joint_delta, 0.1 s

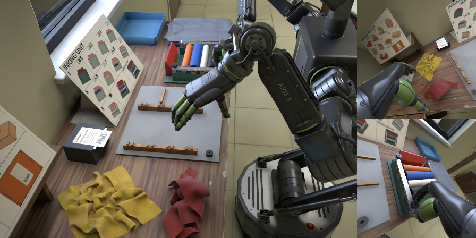R joints 127 26 -117 131 87 -92 142, 374 -140 92, 0 0 -100, 71 -71 0, 23, tips 16 27 125, 24 65 125, 7 66 126, -10 43 56, -22 42 51. L joints 126 75 -75 97 83 -107 31, 400 448 329, 1 0 -100, -97 -25 -1, 96, tips 15 12 123, 21 -106 124, 4 -106 125, -13 -107 122, -28 -104 102. Torso joints 285. Base. Camera 347 999 829, 14 -72 -67, -99 -15 -5

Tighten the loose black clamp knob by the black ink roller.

R516604484584357605270510t499495500i500505501m500505500r500499503l500499503 L500499500499500499499500 B500500500
